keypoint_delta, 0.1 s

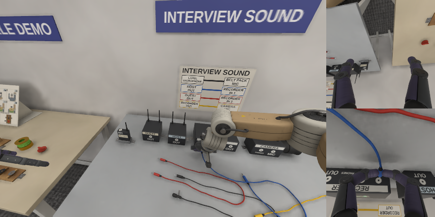R 197 525 427, 7 87 48, -99 0 16, 5, tips 0 -11 130, 0 10 131. L -452 363 262, 13 87 48, -96 0 26, 126, tips 0 75 146, 0 -74 147. Base. Head -5 32. Camera 561, 0 53 85, 100 0 0

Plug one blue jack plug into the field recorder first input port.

R503500507498500501507501500t500508495i500487492 L500500500 B500500500
